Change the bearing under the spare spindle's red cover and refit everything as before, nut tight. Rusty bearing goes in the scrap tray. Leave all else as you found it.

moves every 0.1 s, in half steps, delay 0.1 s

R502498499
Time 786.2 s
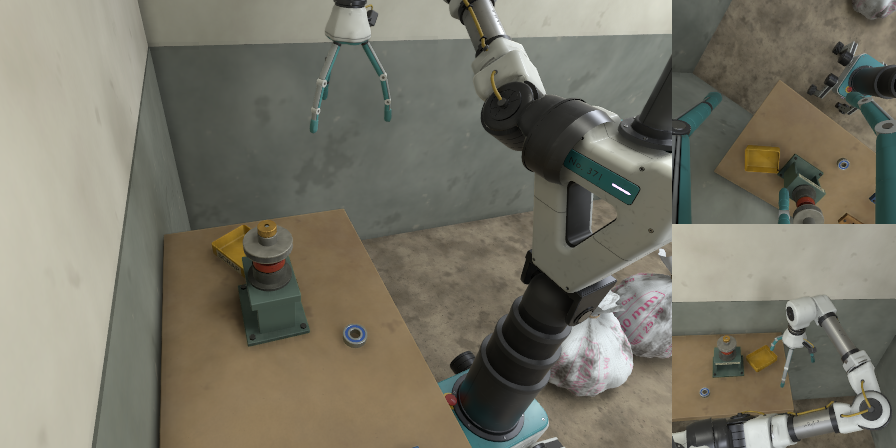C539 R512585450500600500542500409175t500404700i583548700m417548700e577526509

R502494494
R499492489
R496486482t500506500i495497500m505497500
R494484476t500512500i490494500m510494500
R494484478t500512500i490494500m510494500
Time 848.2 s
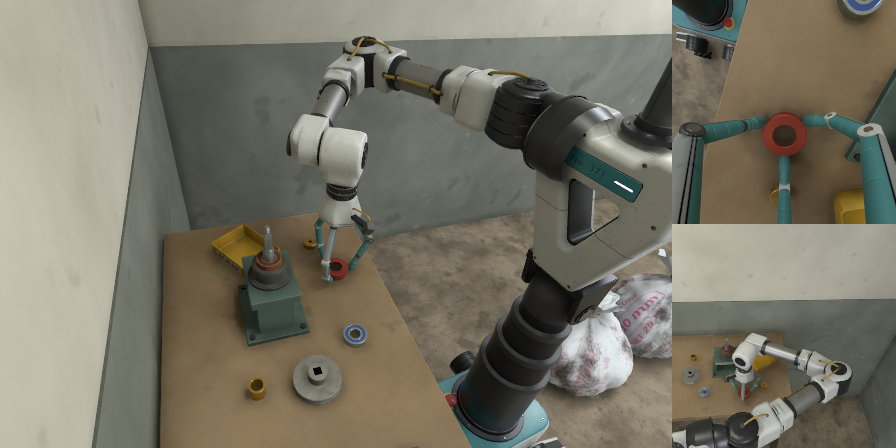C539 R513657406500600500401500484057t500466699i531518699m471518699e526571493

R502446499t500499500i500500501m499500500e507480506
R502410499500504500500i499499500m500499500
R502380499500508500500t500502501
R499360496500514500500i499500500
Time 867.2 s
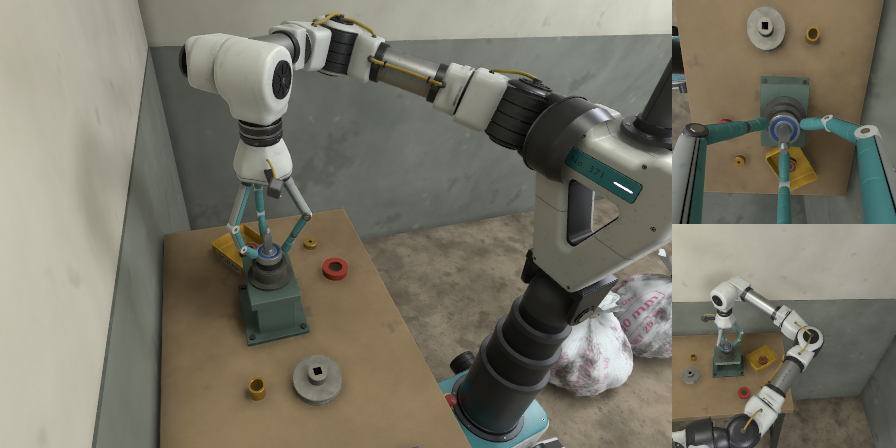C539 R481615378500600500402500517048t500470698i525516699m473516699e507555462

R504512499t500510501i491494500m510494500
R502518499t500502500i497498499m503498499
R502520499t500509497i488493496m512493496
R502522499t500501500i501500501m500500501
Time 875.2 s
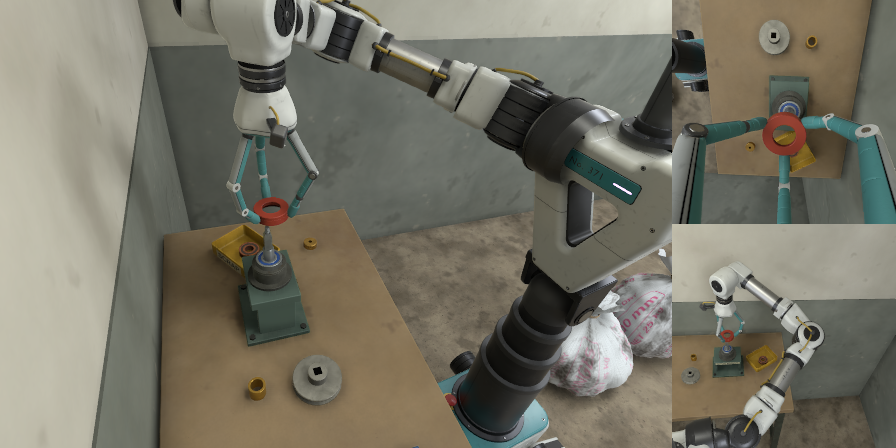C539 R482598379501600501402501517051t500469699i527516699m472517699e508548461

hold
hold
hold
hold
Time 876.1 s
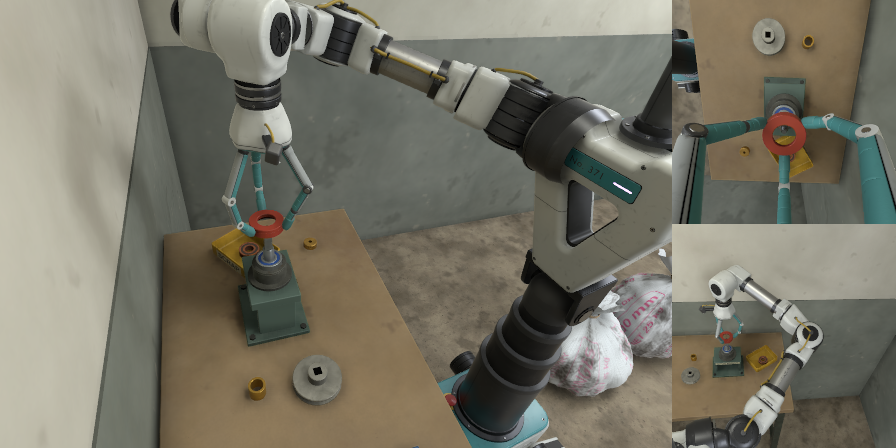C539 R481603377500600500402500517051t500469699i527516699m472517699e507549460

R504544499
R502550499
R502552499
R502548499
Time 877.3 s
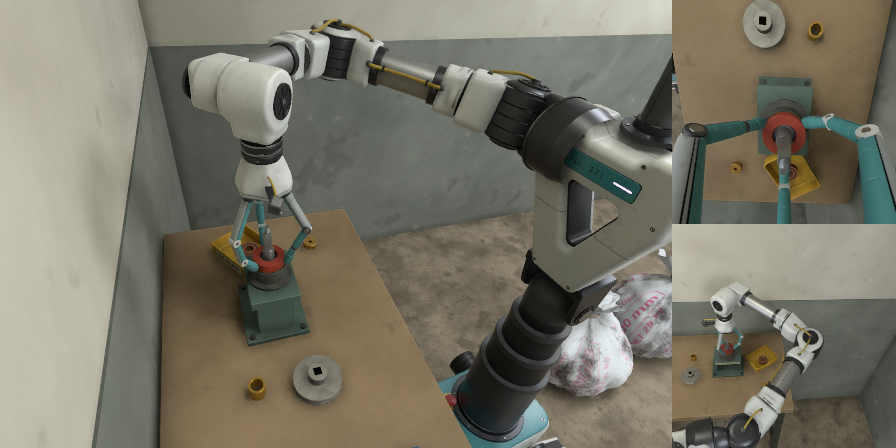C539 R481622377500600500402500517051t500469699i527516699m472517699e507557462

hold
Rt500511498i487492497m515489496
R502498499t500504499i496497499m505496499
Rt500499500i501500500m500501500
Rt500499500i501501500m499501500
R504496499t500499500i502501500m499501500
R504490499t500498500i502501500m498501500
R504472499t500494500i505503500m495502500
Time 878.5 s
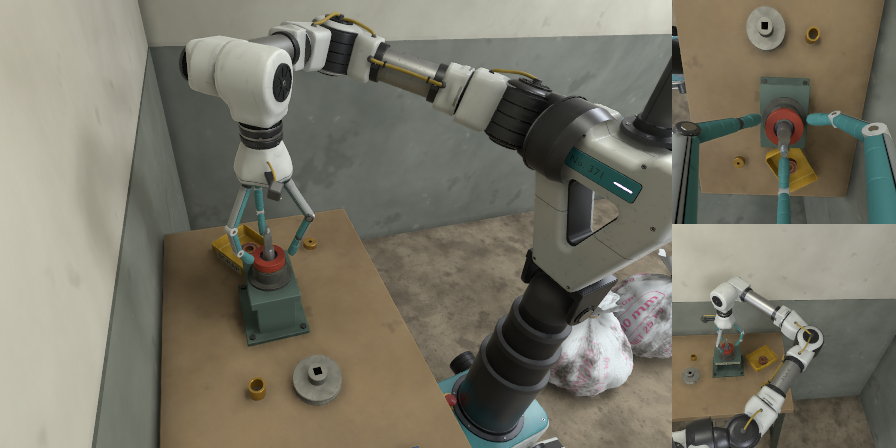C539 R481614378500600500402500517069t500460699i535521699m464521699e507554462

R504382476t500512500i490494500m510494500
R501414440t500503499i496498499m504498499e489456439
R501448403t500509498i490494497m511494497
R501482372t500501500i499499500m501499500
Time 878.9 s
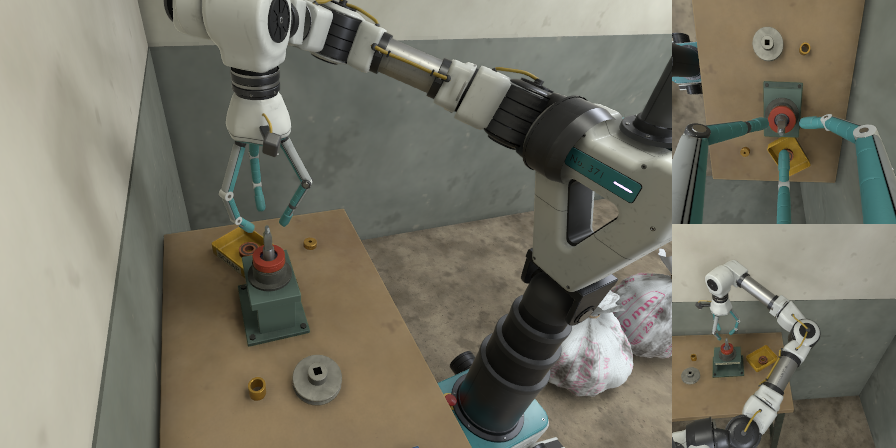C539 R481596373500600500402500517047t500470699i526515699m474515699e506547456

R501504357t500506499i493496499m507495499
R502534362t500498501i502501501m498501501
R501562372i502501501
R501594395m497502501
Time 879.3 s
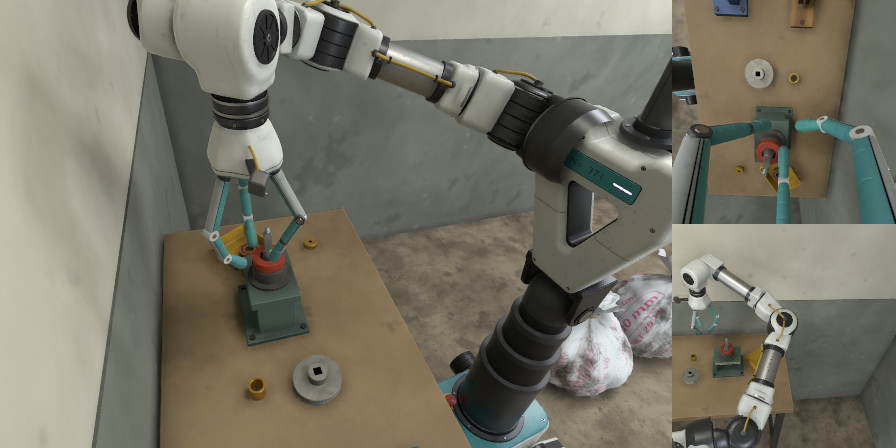C539 R481598350500600501402500517037t500474699i521512698m479512699e503544436

R500614415e486546434
R501630440
R503638459
R503644474
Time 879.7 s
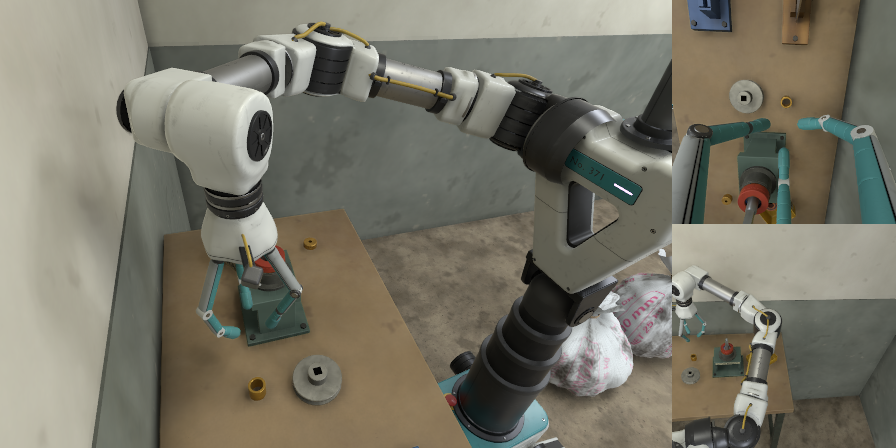C539 R480616337500600501402500518041t500473699i524514699m477513699e500550423

R502642484
R503620490
R503590497
R504552499
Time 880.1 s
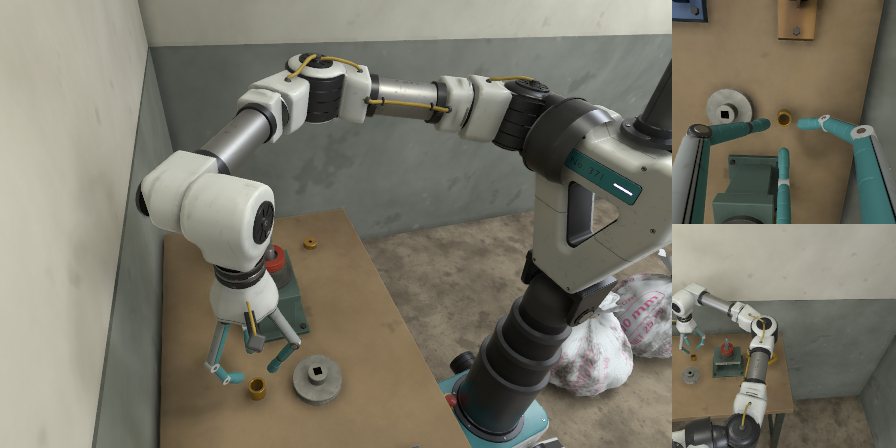C539 R480639334500600501402500517041t500473699i524514699m477513699e499561421

hold
hold
hold
hold
R502510501
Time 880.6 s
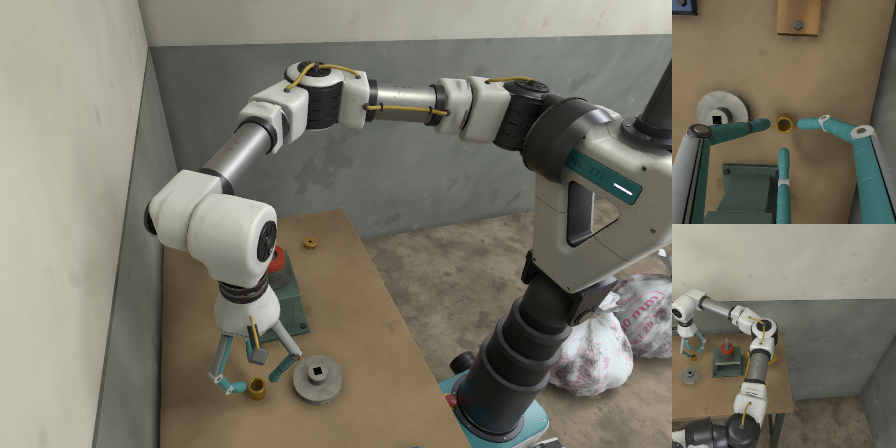C539 R481644334500600500402500517041t500473699i524514699m477513699e498565421

R502522501
R502540501
R500548500
R502544499
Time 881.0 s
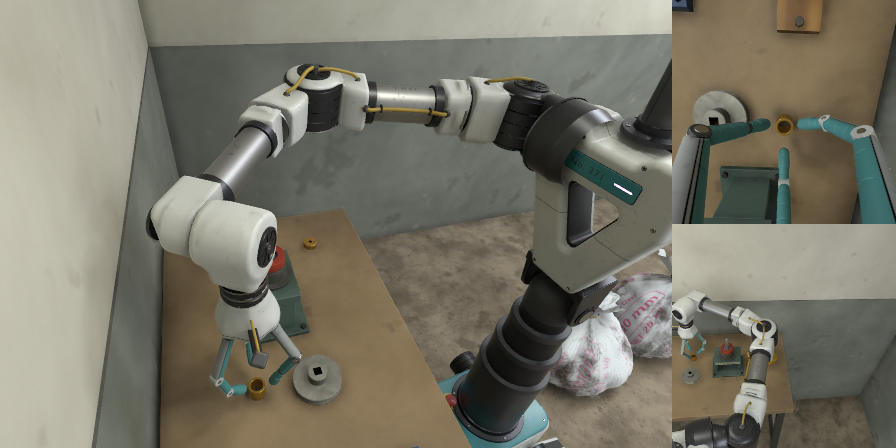C539 R480647334500600500402500517041t500473699i524514699m477513699e498567421

R502534499t500502500i498499500m502499500
R502520499t500508500i493496500m507496500
Rt500502500i498499500m502499500
Rt500506499i492495498m508495498
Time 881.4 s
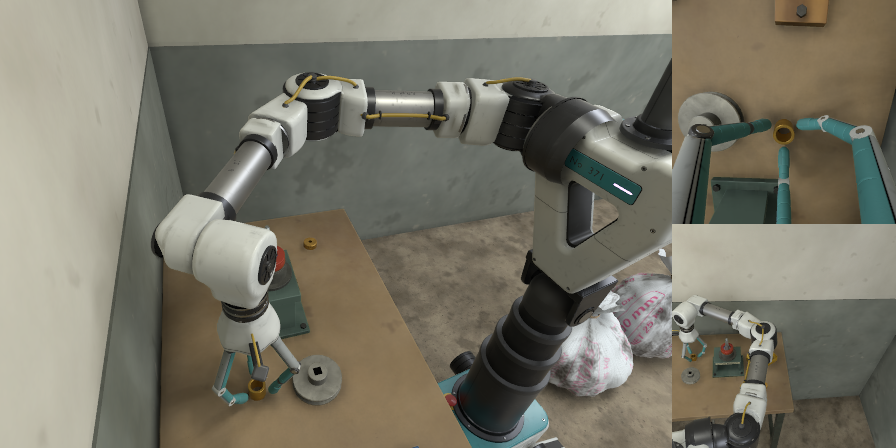C539 R480653334500600500402500517035t500476699i521512699m479512699e498570421

Rt500503500i497498500m503498500
Ri497498501m503498501
Rt500501500i498499500m502499500
Rt500506498i491495497m509495497
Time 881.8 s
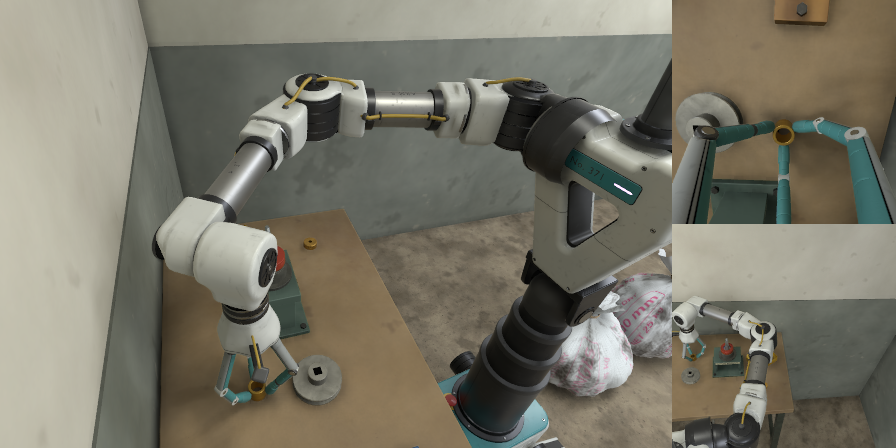C539 R480654334500600500402500517027t500480699i517510700m483510699e498570421

Rt500512496i484491494m515491494
R502488501t500512496i484491494m516491494
R504470501i485491494
R502438499m515491494
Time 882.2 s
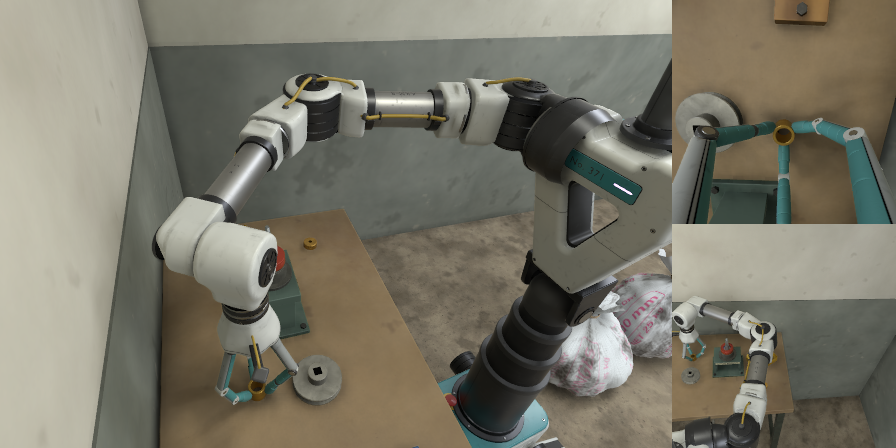C539 R480654334500600500402500517023t500481699i516509699m485509699e498570421

R502402499
R502372501e504438507
R503356505e506430508
R503350511e508426508
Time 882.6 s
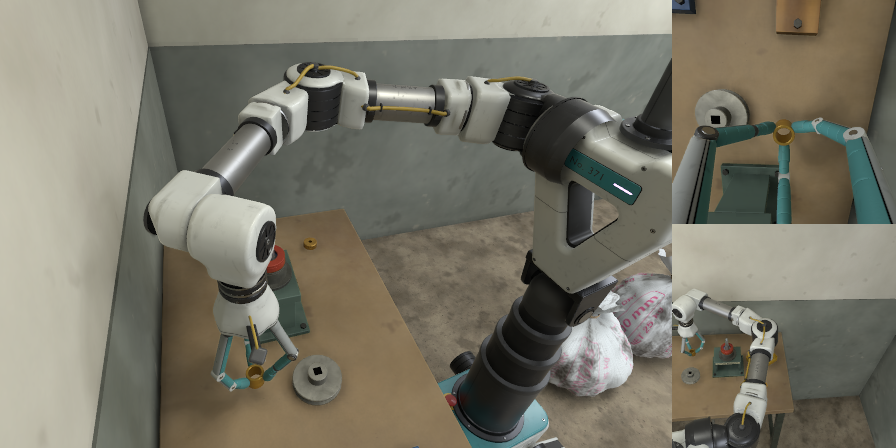C539 R480641334500600500402500517023t500481698i516509699m485509699e499564421

R504350518
R504352530
R505356543i484492494
R504366561
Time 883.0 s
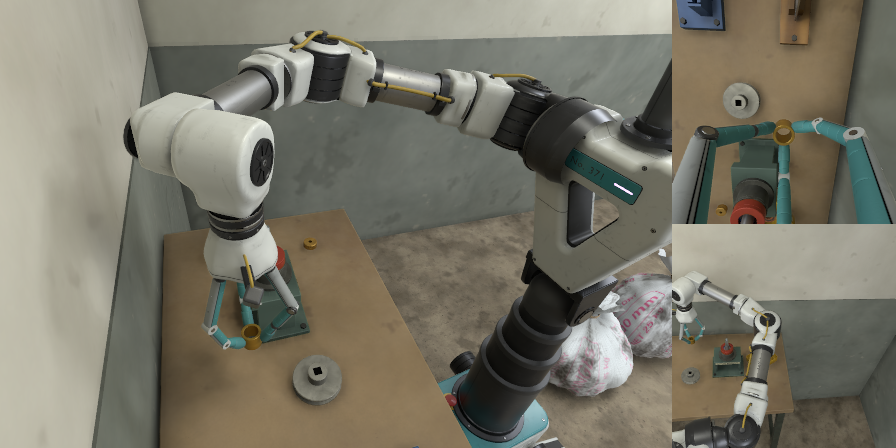C539 R480617337500600500402500517023t500481698i516509699m485509699e500552424

R505378582
R504402602
R504430623
R505462636
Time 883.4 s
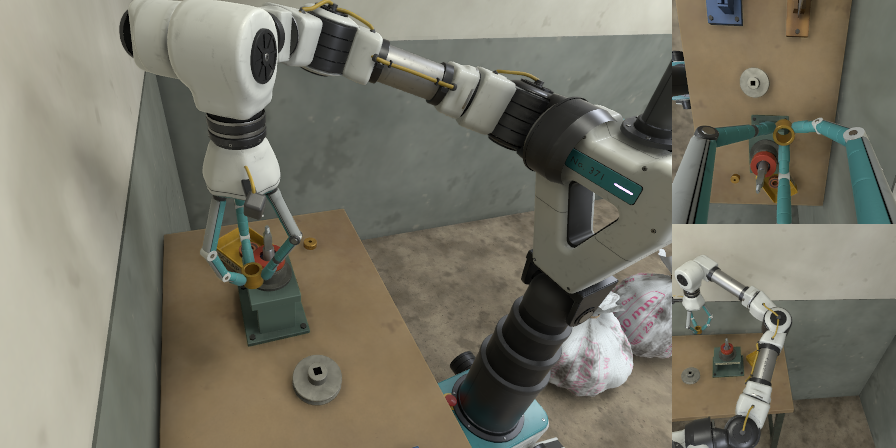C539 R480597349500600500402500518023t500481698i516509699m485509699e502544433

R506488642e526512627
R504510623e526520612
R505528588e521522584
R506532549
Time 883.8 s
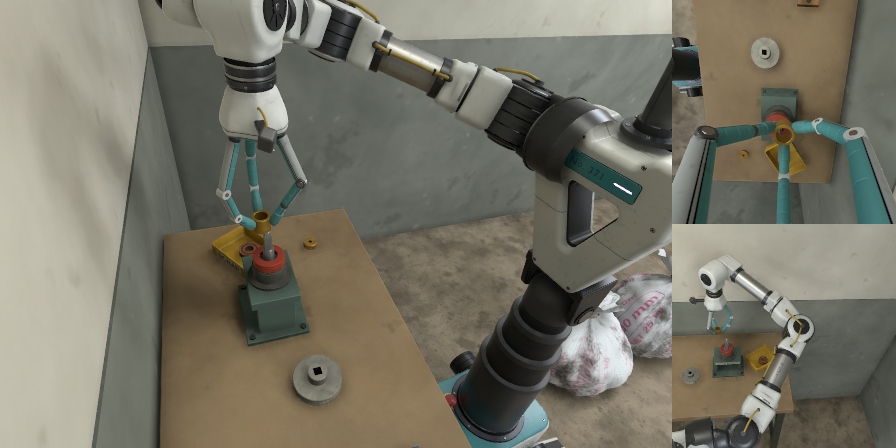C539 R481593371499600499402500517023t500481698i516509699m485509699e506544453

R503524519
hold
R504500499
hold
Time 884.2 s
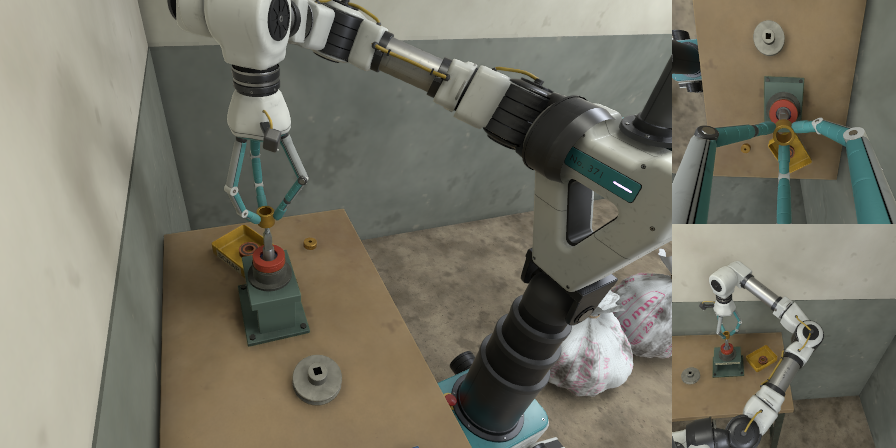C539 R481598378500600500402500517023t500481698i516509699m485509699e508547459

hold
R502510499t500510497i483493493
R502520499
R502532499
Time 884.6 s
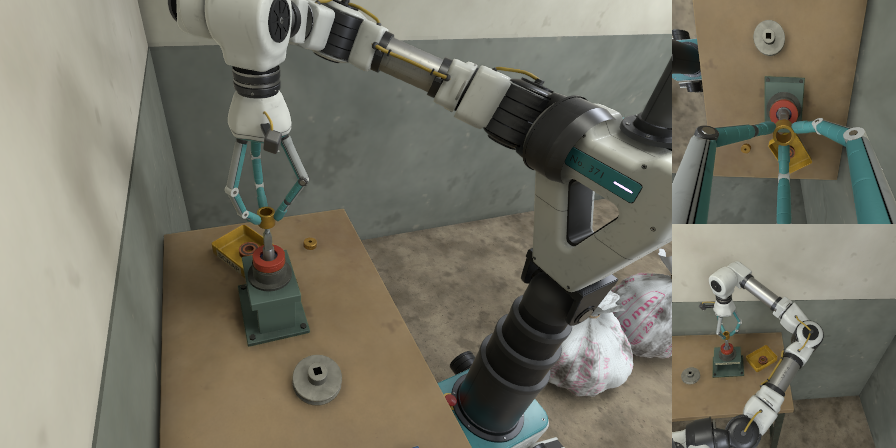C539 R481598378500600500402500517023t500481698i515509699m485509699e508547459

R502538499
R504546499i485492494
R504552499
R504552499
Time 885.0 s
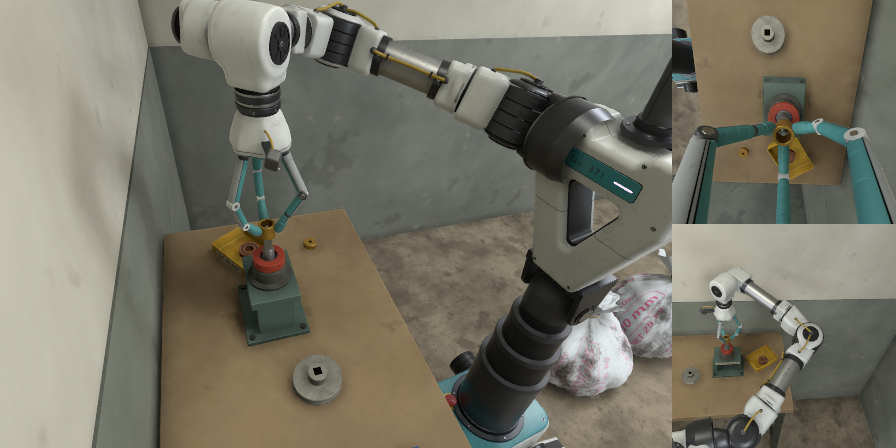C539 R481605378500600500402500518023t500481698i515509698m485509699e507550460

R502546499
R502538499
R502534499
R504530499
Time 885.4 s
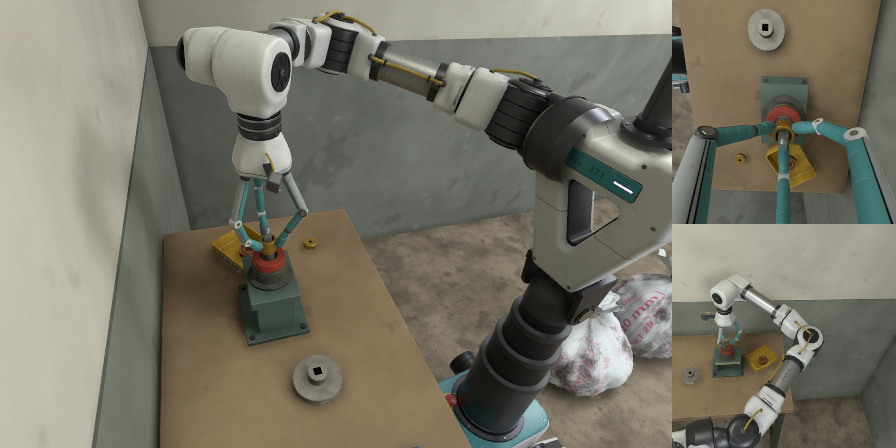C539 R481613378500600500402500517023t500481698i515509698m485509699e507554461

R504526499
hold
R502506501
hold
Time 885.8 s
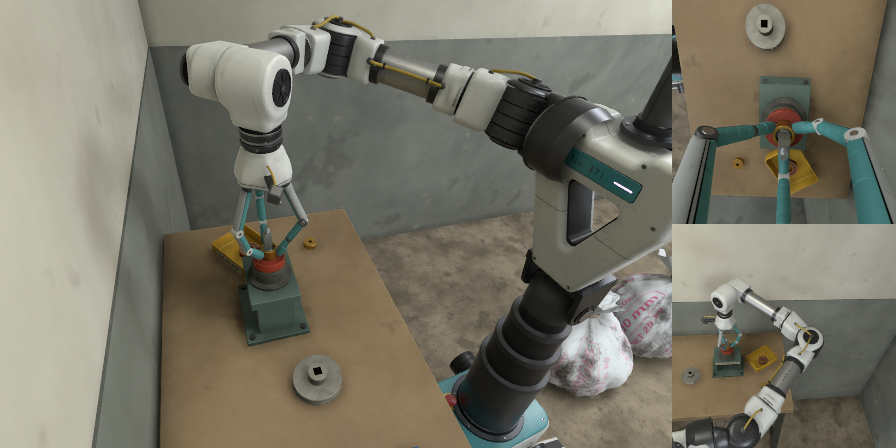C539 R481618378500600500402500517023t500481698i515509698m485509699e507556462

hold
R502502499
R502504499i485491494m516492493
hold
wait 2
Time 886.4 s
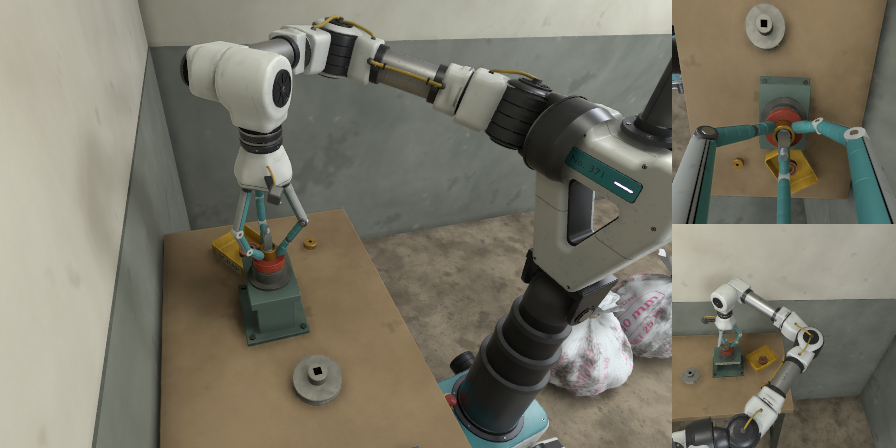C539 R481618378500600500402500517023t500481698i516509698m485509698e507556462

R502500499t500505499i492496498m507495498
R502498499t500500501i499500500m500500501
Rt500499500i501501500m499500500
Rt500499500i501501500m499501500
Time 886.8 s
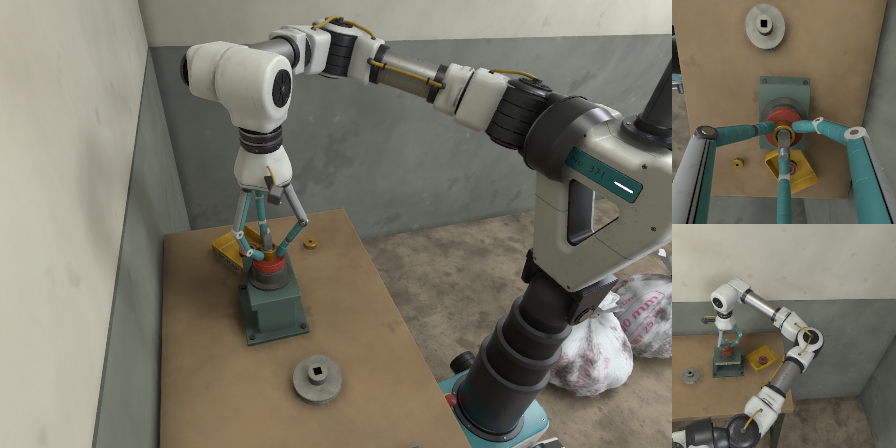C539 R481618378500600500402500517024t500481699i516509699m485509698e507556462

R502496499t500498499i502501500m499501499
R502488499t500497500i502501500m498501500
R502474499t500495500i504503500m495503500
R504454499i504503501m495503501
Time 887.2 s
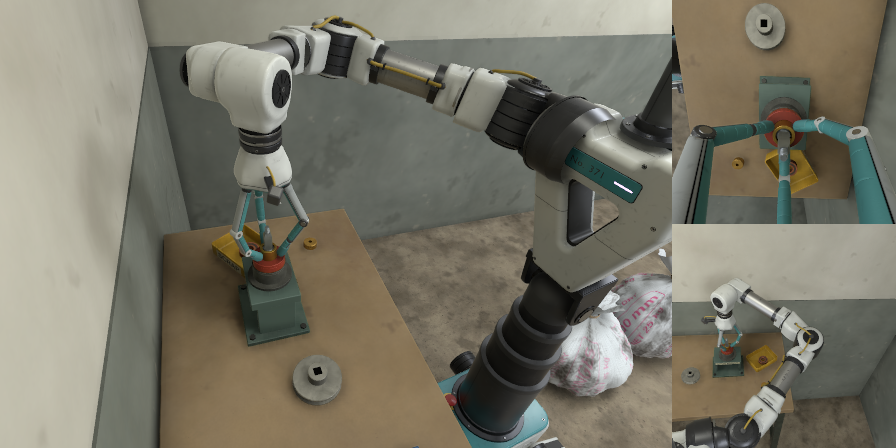C539 R481618378500600500402500517029t500478699i519510699m483511698e507556462

R504422499t500497501i504502501m495502501
R505396497t500497501i504502501m496502501e506454491
R512388485t500497500
R523402469t500498500m498501500
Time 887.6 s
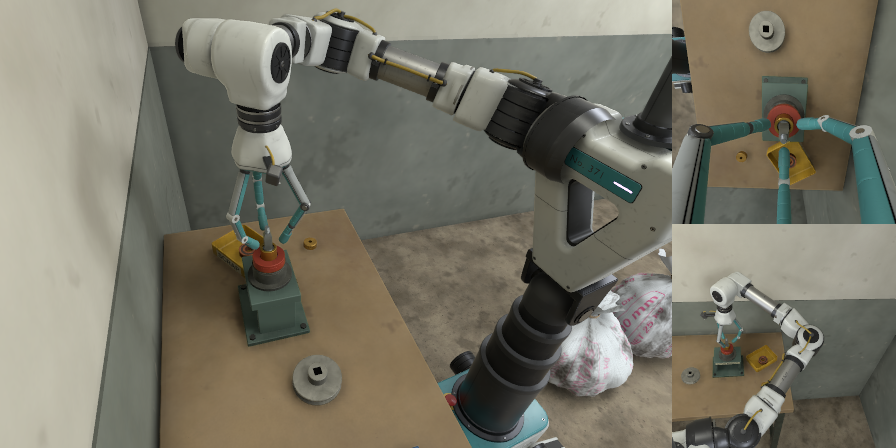C539 R481608378500600500402500518041t500473700i523513700m477514699e507552461

R542434437
R559464410
R571490389
R577510382
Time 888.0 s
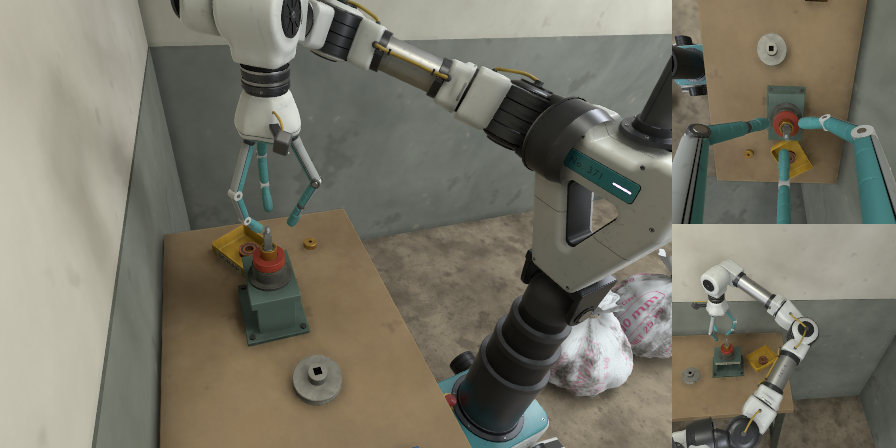C539 R486595370500600500402500518045t500471700i525514700m475515699e506545453

R574536385e481500414
R569560396e483512423
R558588414e482530435
R547610432e483546448
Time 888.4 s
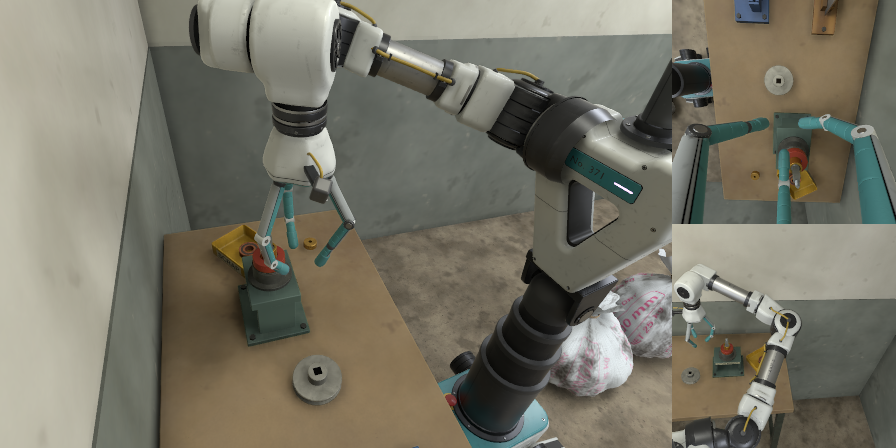C539 R498599351500600501402500517045t500471700i525514700m475515699e503543438

R534626449e484556467
R524634465e486560476
R518638478e487566486
R512632487e489566493
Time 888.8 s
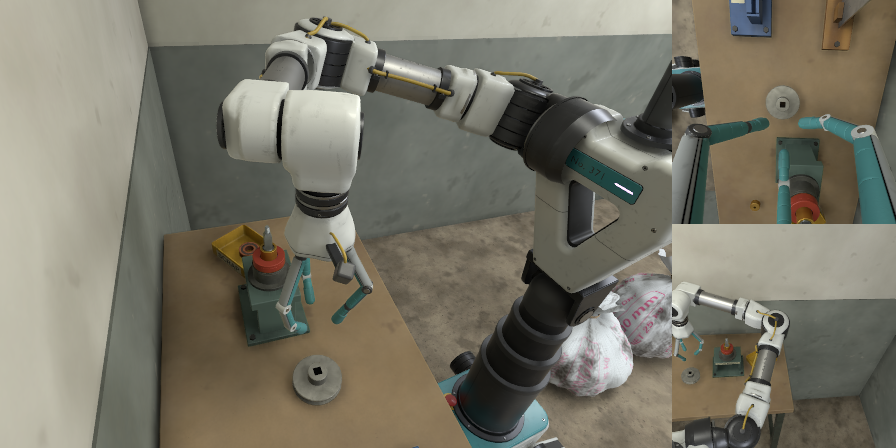C539 R504619342500600501402500518045t500471700i525514700m475515699e500551430

R506612493e492558498
R505584497e495542503
R504550499
hold
